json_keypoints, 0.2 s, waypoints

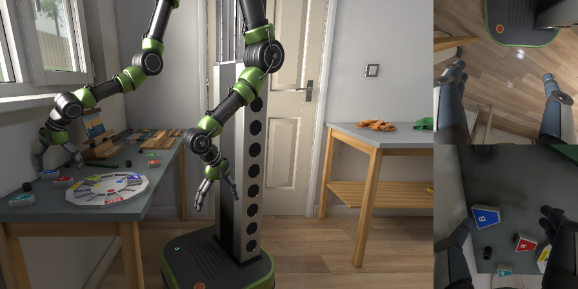R 576 -151 778, -2 1 -100, -95 31 2, 115, tips 0 -67 146, 12 65 146, -12 65 146. L 112 219 684, 0 0 -100, -100 5 0, 126, tips 0 75 145, 12 -74 147, -12 -74 147. Base. Camera 477 864 1089, -47 -84 -26, -87 49 -1
{"right": {"points": [579.2, -152.0, 898.4, 640.8, -172.5, 776.8, 512.2, -130.0, 780.0], "thumb": [0.0, -67.2, 145.6], "index": [11.5, 65.4, 146.4], "middle": [-11.5, 65.5, 146.4]}, "left": {"points": [111.6, 219.2, 803.7, 38.7, 222.9, 683.7, 184.6, 215.2, 683.7], "thumb": [0.0, 75.2, 145.4], "index": [11.5, -74.1, 146.5], "middle": [-11.5, -74.1, 146.5]}, "base": [0.0, 0.0, 0.000]}

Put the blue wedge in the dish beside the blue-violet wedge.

{"right": {"points": [579.1, -151.4, 887.6, 640.9, -171.9, 766.1, 512.1, -129.3, 769.2], "thumb": [0.0, -67.1, 145.6], "index": [11.5, 65.8, 146.3], "middle": [-11.5, 65.8, 146.3]}, "left": {"points": [111.5, 219.3, 803.7, 38.6, 222.9, 683.6, 184.5, 215.2, 683.7]}, "base": [-0.1, 0.0, 0.000]}
